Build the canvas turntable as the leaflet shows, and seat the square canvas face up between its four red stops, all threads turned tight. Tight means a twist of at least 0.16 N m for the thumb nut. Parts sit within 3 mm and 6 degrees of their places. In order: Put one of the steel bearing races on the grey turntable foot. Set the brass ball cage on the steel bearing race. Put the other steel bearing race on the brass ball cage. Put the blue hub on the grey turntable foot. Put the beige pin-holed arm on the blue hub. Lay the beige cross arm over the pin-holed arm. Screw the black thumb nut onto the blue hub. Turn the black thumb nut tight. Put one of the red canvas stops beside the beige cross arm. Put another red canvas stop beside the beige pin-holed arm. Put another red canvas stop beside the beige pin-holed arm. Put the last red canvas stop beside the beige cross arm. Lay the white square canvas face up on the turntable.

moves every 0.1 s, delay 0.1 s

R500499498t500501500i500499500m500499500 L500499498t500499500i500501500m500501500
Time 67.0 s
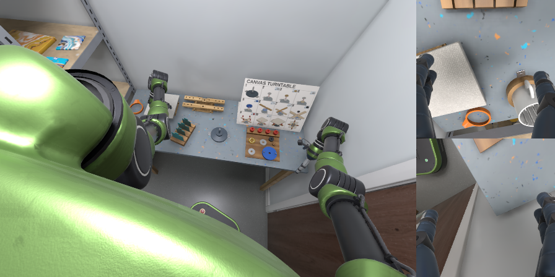C562 R621705330500600500554500584126t500425646i512574647m488574647e587618276 L426705403500600500446500416126t500575645i512426647m488426647e448630334

R501501496501499499500t500509500i500491500m500491500 L502498502502499500500t500491500i500509500m500509500
R502504493502496498500t500512500i500488500m500488500 L504496507504497501500t500488500i500512500m500512500
R504510487504491496500t500511500i500489500m500489500 L509492517508492502500t500489500i500511500m500511500
R505514479507486493500t500510499i500490499m500490499 L514487527512488504500t500489500i500511500m500511500
R504516469509480491500t500511500i500489500m500489500 L520481538517482505500t500489500i500511500m500511500
R501515459510475489500t500511500i500489500m500489500 L525476546521478505500t500489500i500511500m500511500
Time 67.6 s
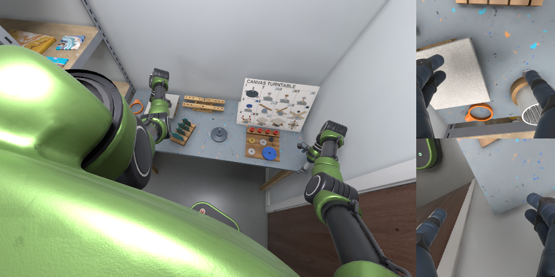C562 R622708327504600504546495588104t500439646i512560647m488560647e584625271 L429703409498600507453505412105t500562646i512440647m488440647e449629335

R497508451509470489500t500512500i500488500m500488500 L528471549524473505500t500489500i500511500m500511500
R491500445507466490500t500511500i500489500m500489500 L530467549525471503500t500497500i500502500m500502500
R485490442504463493500t500511500i500489500m500489500 L532463546525468502500t500486500i500511500m500511500
R481484442500462495500t500511500i500488500m500488500 L533460542525467499500t500500499i500501500m500501500
R478479442497461496500t500504500i500497500m500497500 L534458535524465497500t500487499i500510500m500510500
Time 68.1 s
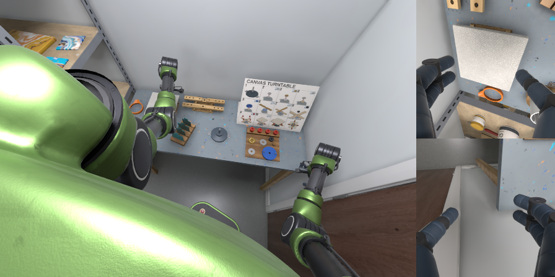C562 R620710309512597520503479598071t500456646i512543647m488543647e566645243 L440692430483592535487533407079t500548646i512452647m488452647e454625340

R477478443494461497500t500515497i500489498m500489498 L534456528523464495500t500502500i500499500m500499500
R475477443492461497500t500503500i500498500m500498500 L534455518521463492500
R475477444491461497500t500514497i500488498m500488498 L535455508519462490500t500505500
R475476445490461497500t500497501i500501501m500501501 L535456497517462487500
R476476445489461498500 L535457488515462484500
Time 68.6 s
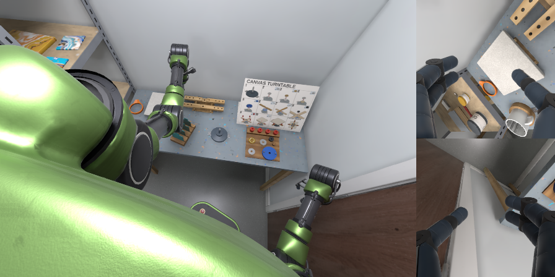C562 R610701285505598518448487585048t500468645i512533646m488533646e550650218 L454673442466580549536560428072t500545646i512456647m488456647e461625341

R478477449489464499500i500504501m500504501 L535460477512463482500
R481479454489469500500 L535461468509464480500
R486483464491476501500 L536463460506466478500
R491487474493483501500 L535465454504468477500
R495492485496489501500 L534468449502470477500
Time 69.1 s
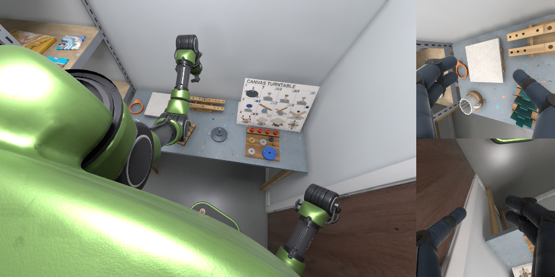C562 R601692265501600504414499551052t500465645i512534647m488534647e537647201 L469656433461582543579553471074t500546645i512455647m488455647e465630334

L532471445499473478500
R499499497499498500500 L531472443497476478500
L529474441495479478500
L527476444494482480500
L523479449494484482500
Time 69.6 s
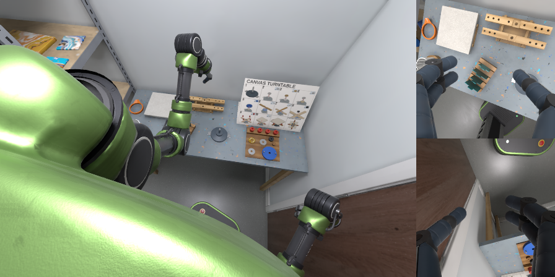C562 R600690261500600500409500542052t500465645i512534647m488534647e535647198 L483644411476593529597524506074t500546645i512455647m488455647e465637324

L518483459494488486500
L512488469495492490500
L507493481497496494500
L503497491498498497500
hold
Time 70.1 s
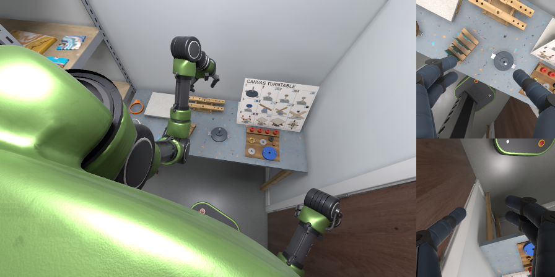C562 R600690261500600500409500542052t500465645i512534647m488534647e535647198 L491637394491598520598505521074t500546645i512455647m488455647e465640318

hold
hold
hold
L499499498
R499500498 L499498497
hold
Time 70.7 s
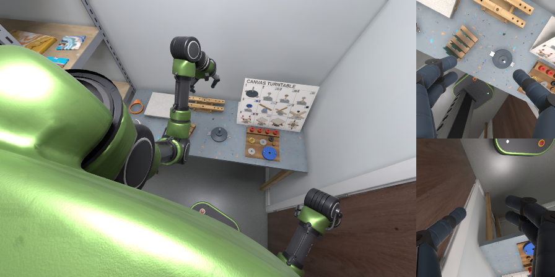C562 R600690261500600500409500542052t500465645i512534647m488534647e535647198 L491637393491598519598504522074t500546645i512455647m488455647e465640318

R499499498
hold
hold
hold
B501501501
B504505505
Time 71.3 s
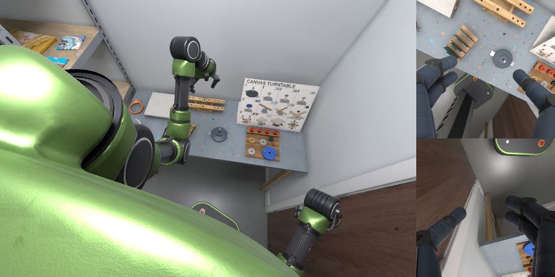C562 R600690261500600500409500542052t500465645i512534647m488534647e535647198 L491637393491598519598504521074t500546645i512455647m488455647e465641318

B511513513
B519523522
B526532530
B532539537
B536545543
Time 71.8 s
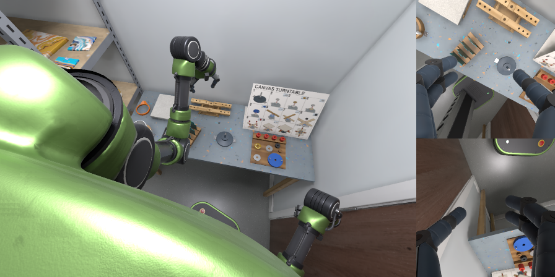C562 R599690262500600501409499542052t500465645i512534647m488534647e534647201 L491636394491598519598505522074t500546645i512455647m488455647e464641321

B540550548
B541553550
B542554551
B541553551
B540551549
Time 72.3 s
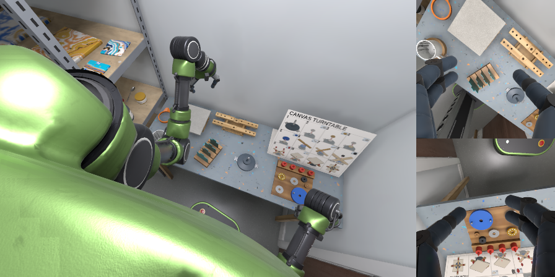C562 R599690261500600500409500542052t500465645i512534647m488534647e535647197 L491637393491598519598505521074t500546645i512455647m488455647e464640317

R499500498 B537547544
B533541538
B527533532
B520525525
B513515516
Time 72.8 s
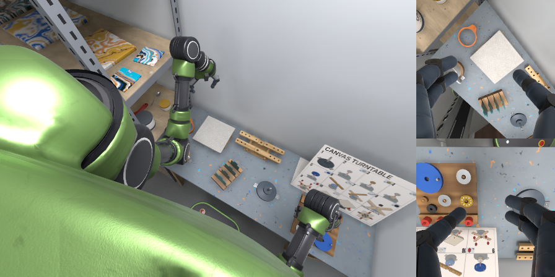C562 R600690259500600499409500542052t500465645i512534647m488534647e536646195 L491637392492598518598504521074t500546645i512455647m488455647e466640315

B506506507
hold
hold
hold
hold
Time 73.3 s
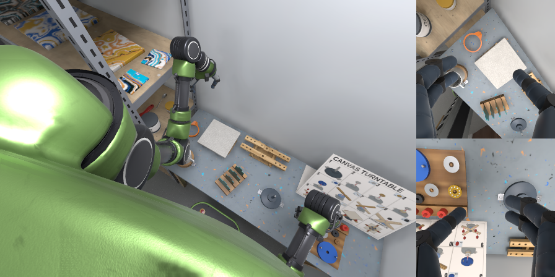C562 R600690260500600500409500542052t500465645i512534647m488534647e535646198 L491637393491598519598504521074t500546645i512455647m488455647e465641318

hold
hold
hold
hold
hold
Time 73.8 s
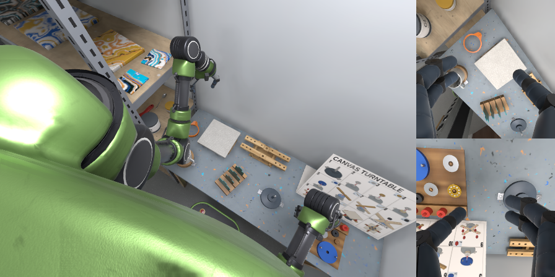C562 R600690260500600500409500542052t500465645i512534647m488534647e535647197 L491637393491598518598504521074t500546645i512455647m488455647e465640317

hold
hold
hold
R501502497500502500500
R503506492500505500500
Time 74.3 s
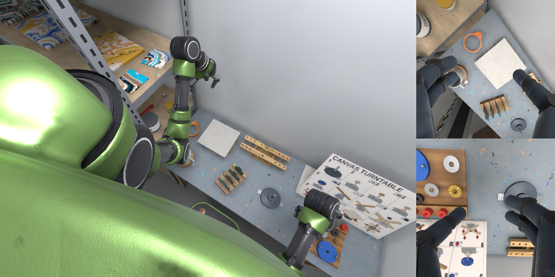C562 R600690261500600500409500542052t500465645i512534647m488534647e535647198 L491637393491598519598505522074t500546645i512455647m488455647e465641318

R508512485500510500500
R511518479500514500500
R515523474500517500500
R516526472500519500500
R517527470500521500500
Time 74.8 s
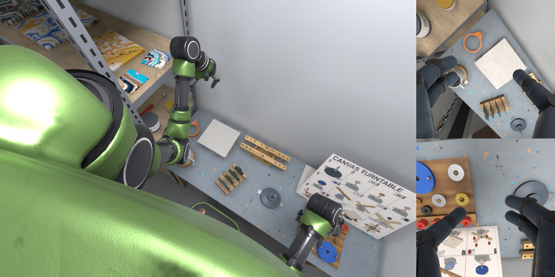C562 R603695255500600500416500555052t500465645i512534647m488534647e533646199 L491637393491598519598504521074t500546645i512455647m488455647e465641318

R517527470500521499500
R517527470500521499500
R517526470499521499500
R516525471499520500500
R515523474499518500500
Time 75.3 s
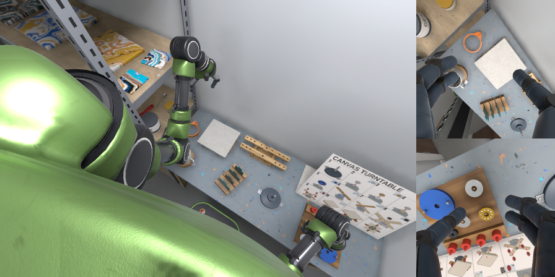C562 R610707243500600500437499577052t500465645i512534647m488534647e531647204 L491637393491598519598504521074t500546645i512455647m488455647e465641318

R512518479500514500500
R508513485500510499500
R504507491
hold
hold
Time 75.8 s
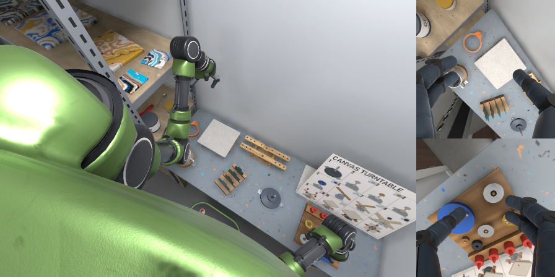C562 R615715234500600500453500588052t500465645i512534647m488534647e532648209 L491637393491598519598505521074t500546645i512455647m488455647e465641318

hold
R499500502500501500500
R498501505
R497506508
R496512509
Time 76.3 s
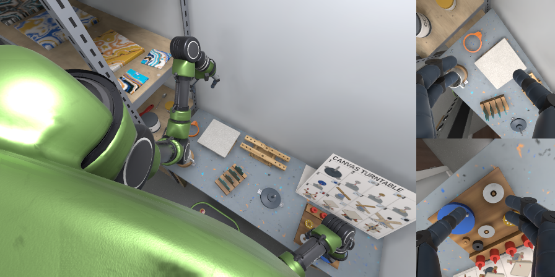C562 R615715235500600500454500589052t500465645i512534647m488534647e532648209 L491637393491598519598504521074t500546645i512455647m488455647e465641318

R497520507
R498527504
R499530502
R499531500
R499527499
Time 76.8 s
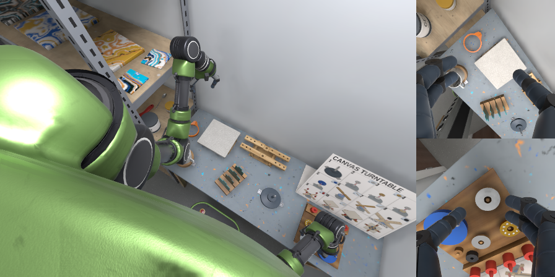C562 R614725238500600500454500589052t500465645i512534647m488534647e535648209 L491637393491598519598504521074t500546645i512455647m488455647e465641318

R499523499
R500515499
R500510499
hold
hold
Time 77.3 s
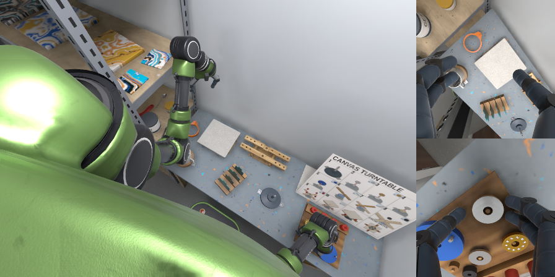C562 R614733238500600500454500589052t500465645i512534647m488534647e537649210 L491637393491598519598504521074t500546645i512455647m488455647e465641318

hold
Rt500504500i500496500m500496500
Rt500505500i500495500m500495500
Rt500505500i500495500m500495500
Rt500505500i500495500m500495500
Rt500505500i500495500m500495500
Rt500505500i500495500m500495500
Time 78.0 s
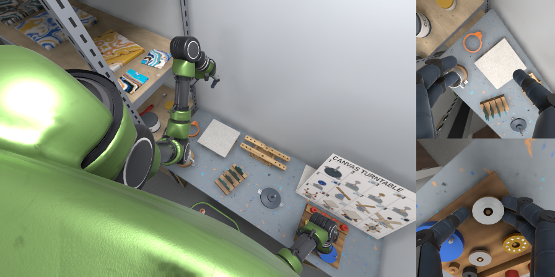C562 R614733238500600500454500589042t500470646i512529647m488529647e537649210 L491637393491598519598504521074t500546645i512455647m488455647e465641318

Rt500505500i500495500m500495500
Rt500501500i500499500m500498500
R500497499t500504499i500497499m500497499
R499493500t500508497i500493498m500494498
R498487502t500512496i500491497m500491497
R495481506500498500500
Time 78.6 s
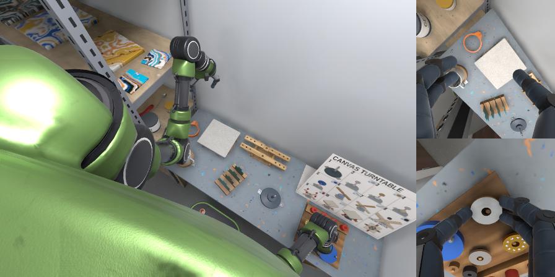C562 R614732238500600500454500589034t500474645i512525647m488525647e537649210 L491637393491598519598504521074t500546645i512455647m488455647e465640318

R489477515500495500500i500490497
R482475526500491500500
R473475539500488500500
R467475547500485500500
R464476553501483501500
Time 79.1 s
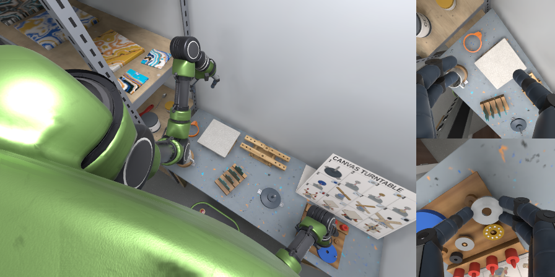C562 R609723246501600500447501585032t500475645i512525646m488524646e535648206 L491637393491598519598505522074t500546645i512455647m488455647e465641318

R463477555501482501500
R463478556501482501500
R462481555501482501500
R463485554501483501500
R465491551501484501500
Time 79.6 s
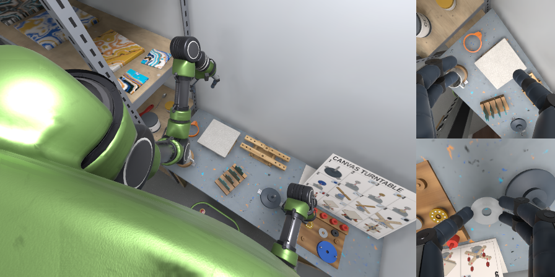C562 R594714269501600500427501569032t500475645i512525646m488524646e542649204 L491637393491598519598505521074t500546645i512455647m488455647e465641318

R471496541501487501500
R479500530501491501500
R488501516501495501500
hold
hold
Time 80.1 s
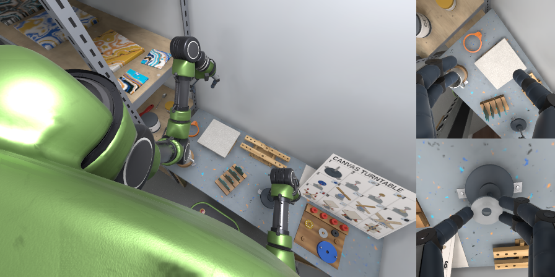C562 R583712285500600500417500555032t500475645i512525646m488524646e548650211 L491637393491598519598504521074t500546645i512455647m488455647e465641317

hold
hold
hold
R500501500
R500503501
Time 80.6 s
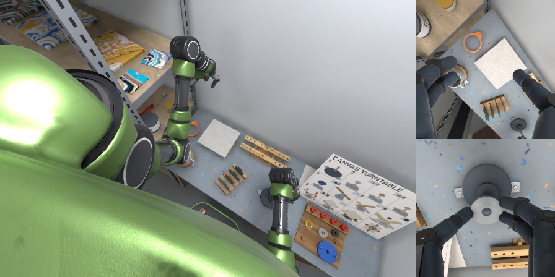C562 R582712286500600501416499555032t500475645i512525646m488524646e548650211 L491637393491598519598504521074t500546645i512455647m488455647e465641317

R500506501
R500509501
R500511500
R500513500
R500514499
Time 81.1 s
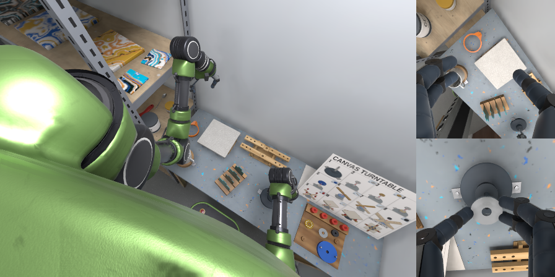C562 R582715287500600501416500555032t500475645i512525646m488524646e548650212 L491637393491598519598504521074t500546645i512455647m488455647e465641317

R500516499
R500519499
R500521499
R500521499
R500519499
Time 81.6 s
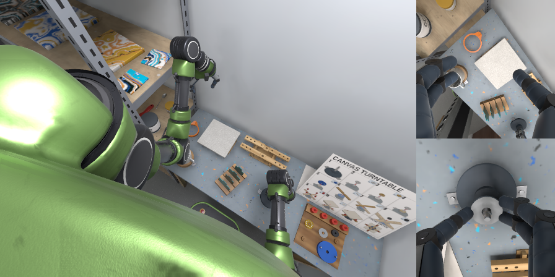C562 R582723287500600501416500555032t500475645i512525646m488524646e548650213 L491637393491598519598504521074t500546645i512455647m488455647e465641317

R500514499
R500509499
hold
hold
hold
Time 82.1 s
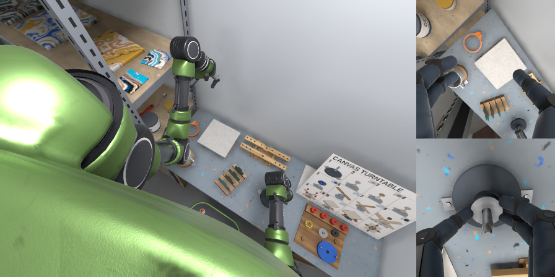C562 R582728287500600501416499555032t500475645i512525646m488524646e548650215 L491637393491598519598504521074t500546645i512455647m488455647e465641317

hold
Rt500505499i500495499m500496499
R500499499500499500500t500499500i500499500m500499500
Rt500498500i500502500m500502500
R500499499500500500500t500497500i500503500m500503500
R500495498t500497500i500504500m500504500
R500488498t500493500i500507500m500508500
R500477498
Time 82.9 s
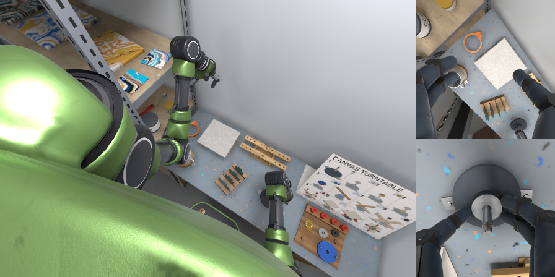C562 R582727287500600501416499554040t500471645i512529647m488528647e548650215 L491637393491598519598504521074t500546645i512455647m488455647e465641317

R501467498t500495500
R505459495500499500500
R511455490499497500500
R520457483499495500500
R530463477500493500500
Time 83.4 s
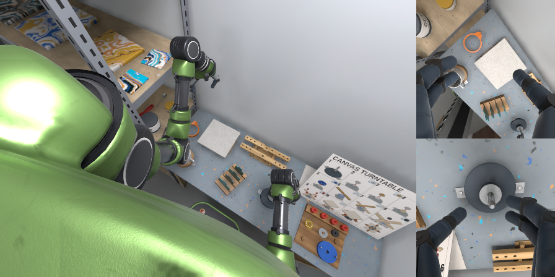C562 R585712285500600501415500553051t500466645i512534647m488534647e547650211 L491637393491598519598504521074t500546645i512455647m488455647e465641317

R539477470500491500500
R545491465500489500500
R547505463499488499500
R548514462499488499500
R547522463500488499500
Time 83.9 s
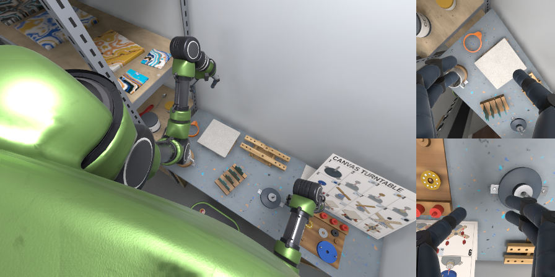C562 R602706272499600500408499540051t500466645i512534647m488534647e542649206 L491637393491598519598504521074t500546645i512455647m488455647e465641318

R547526464500489499500
R543529466500489498500
R540528469500490498500
R531523476500492498500
R522517483500495499500
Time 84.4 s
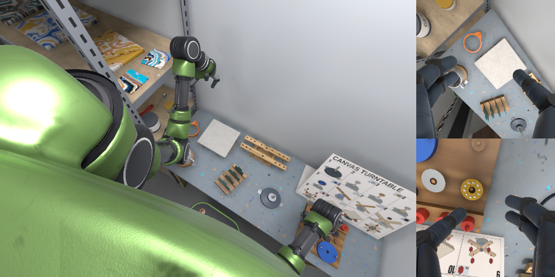C562 R620717258499600500403499525051t500466645i512534647m488534647e537649208 L491637393491598519598504521074t500546645i512455647m488455647e465640318

R512510490
R505505495500499499500
hold
R499500499
hold
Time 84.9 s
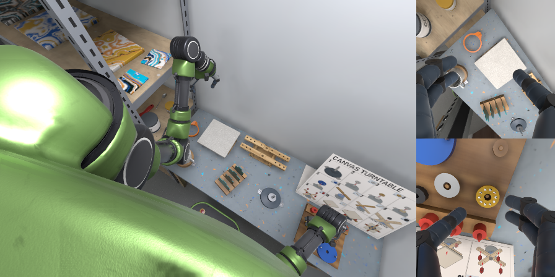C562 R625720255500600500402500522051t500466645i512534647m488534647e538649210 L491637393491598519598504521074t500546645i512455647m488455647e465641317

hold
R499501499500498500500
R499504499500497500500
R499509499500495500500
R499515499501494500500
R500520499501495500500
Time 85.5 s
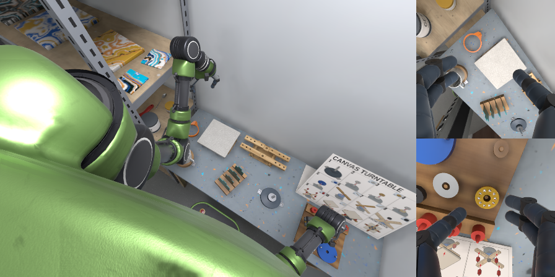C562 R624722255500600500402500519051t500466645i512534647m488534647e537649210 L491637393491598519598505521074t500546645i512455647m488455647e465641317

R500523499501496500500
R500522499
R499519499
R499514499
R500508499
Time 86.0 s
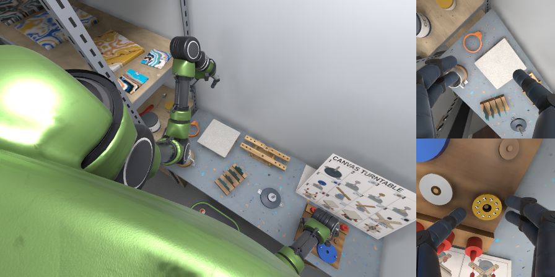C562 R624731255500600500401500514051t500466645i512534647m488534647e538649211 L491637393491598519598504521074t500546645i512455647m488455647e465641318

R500504499
R500501499
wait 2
Rt500504500i500495500m500495500
hold
Rt500504500i500495500m500495500
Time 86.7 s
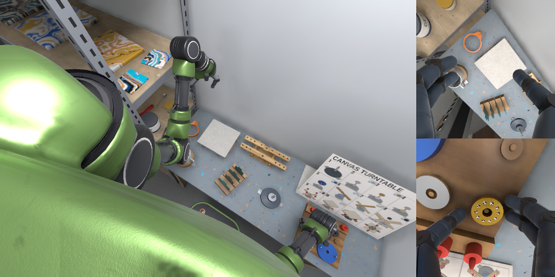C562 R624733255500600500401500513050t500466645i512533647m488533647e539649211 L491637393491598519598504521074t500546645i512455647m488455647e465641317

Rt500504500i500495500m500495500
Rt500504500i500495500m500495500
Rt500504500i500495500m500495500
Rt500504500i500495500m500495500
Rt500501500i500495500m500499500
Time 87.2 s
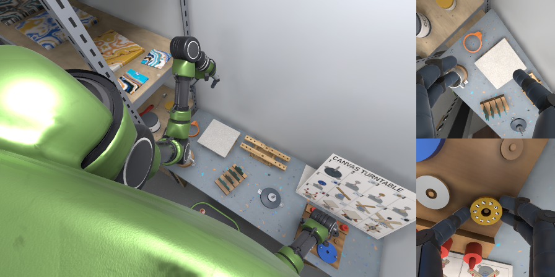C562 R624733255500600500401500513037t500472645i512525647m488526647e539649211 L491637393491598519598504521074t500546645i512455647m488455647e465641317

R500497499t500501500i500499500m500499500
R500493499t500505499i500496499m500496499
R498487501t500510498i500494498m500492498
R495481503t500511496i500492497m500491497
R486475510500499500500t500511497i500491498m500490498
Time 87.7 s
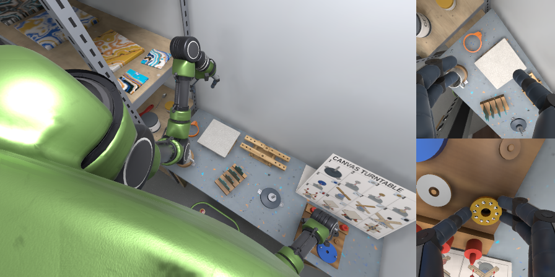C562 R624730255500600501401500514033t500474645i512523647m488525647e538649211 L491637393491598519598505521074t500546645i512455647m488455647e465640317

R476471516i500491498
R465469525500498501500
R458469531500497501500m500490497
R452470535500497501500
R450472537500497500500
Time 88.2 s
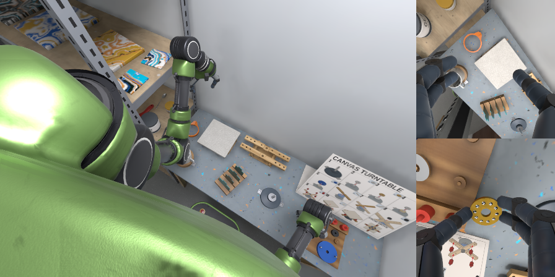C562 R612718264500600500401500511032t500474645i512523647m488524647e536648205 L491637393491598519598505522074t500546645i512455647m488455647e465641318

R449476538500497500500
R449481539500497501500
R450491538501497501500
R454500534
R464507526500498501500
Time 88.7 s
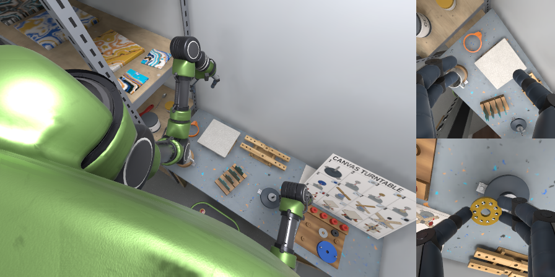C562 R591710281501600500400501507032t500474645i512523647m488524647e542648201 L491637393491598519598505521074t500546645i512455647m488455647e465641318

R475510518
R486508510
hold
hold
R500500499501500501500
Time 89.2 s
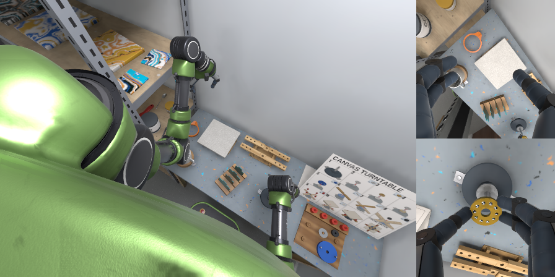C562 R583713287500600500400500505032t500474645i512523647m488524647e546649204 L491637393491598519598504521074t500546645i512455647m488455647e465640317

hold
hold
hold
R499501499
R498502498
R498505498
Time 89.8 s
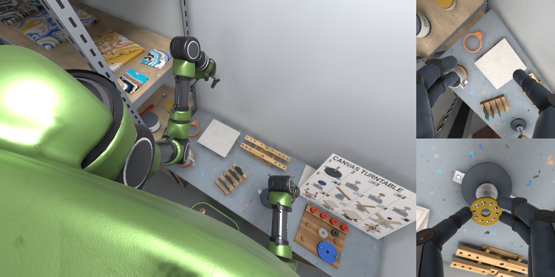C562 R583713287500600500400500505032t500474645i512523647m488524647e546649204 L491637393491598519598504521074t500546645i512455647m488455647e465641317

R498507498
R499510498
R499511499
R500513499
R500515499
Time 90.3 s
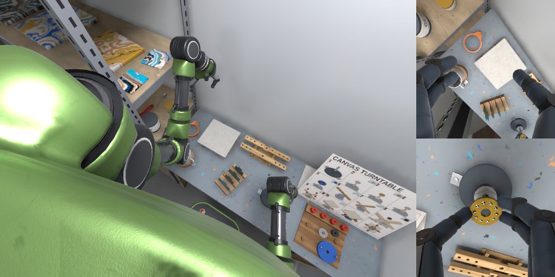C562 R582716287500600500400500505032t500474645i512523647m488524647e546649204 L491637393491598519598504521074t500546645i512455647m488455647e465641317

R500517499
R500519499
R500518499
R500516499
R500511499
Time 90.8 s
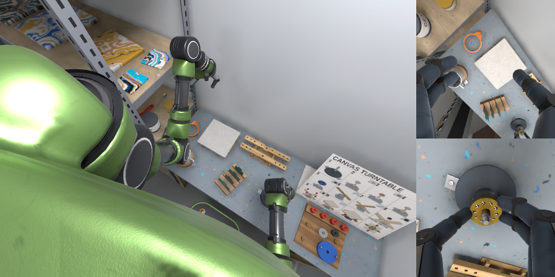C562 R582724287500600500400499505032t500474645i512522647m488524647e546649205 L491637393491598519598504521074t500546645i512455647m488455647e465640317

R500507499
hold
hold
hold
R500499499500499500500t500508498i500494498m500493498
Rt500503499i500498499m500498499
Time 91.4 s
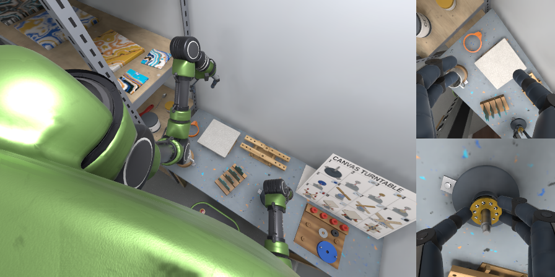C562 R582727287500600500400500505032t500474645i512523647m488524647e546649206 L491637393491598519598504521074t500546645i512455647m488455647e465641317

Rt500499500i500501500m500501500
Rt500498500i500502500m500502500
R499494499t500497500i500503500m500503500
R500488498t500496500i500504500m500504500
R501476498500501500500t500493500i500509500m500508500
